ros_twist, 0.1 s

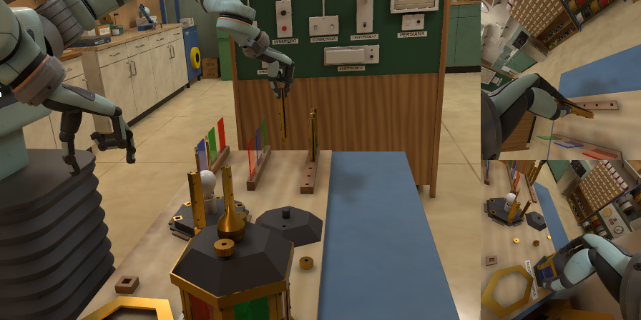R 409 -250 289, 0 0 -100, 80 60 0, 40, tips 13 3 104, 13 75 105, 5 37 62. L 569 299 250, 1 -1 -100, -79 -62 -1, 0, tips 13 -29 105, 14 -45 106, 6 -37 53. Base. Camera 731 -760 491, -24 91 -35, 97 22 -8

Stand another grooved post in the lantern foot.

right_twist: {linear: {x: 0.000, y: 0.000, z: 0.000}, angular: {x: 0.00, y: 0.00, z: 0.00}}
right_gripper: {position: 0.040}
right_thumb: {thumb_x: 0.000, thumb_y: 0.000, thumb_z: 0.000}
right_index: {index_x: 0.000, index_y: 0.000, index_z: 0.000}
right_middle: {middle_x: 0.000, middle_y: 0.000, middle_z: 0.000}
left_twist: {linear: {x: -0.128, y: -0.148, z: 0.118}, angular: {x: 0.00, y: -0.01, z: 0.26}}
left_gripper: {position: 0.000}
left_thumb: {thumb_x: 0.000, thumb_y: 0.000, thumb_z: 0.000}
left_index: {index_x: 0.000, index_y: 0.000, index_z: 0.000}
left_middle: {middle_x: 0.000, middle_y: 0.000, middle_z: 0.000}
cmd_vel: {linear: {x: 0.000, y: 0.000}, angular: {z: 0.00}}
